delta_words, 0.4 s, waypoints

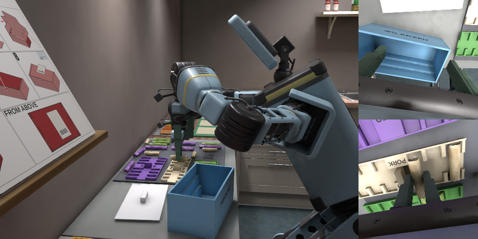R -2 458 1409, 0 100 0, 18 0 98, 19. L 17 289 1069, 0 100 1, 34 0 94, 110. Base. Camera 519, 0 21 98, 100 0 0

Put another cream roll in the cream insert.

R down 16 close 1 L right 0 B500500500
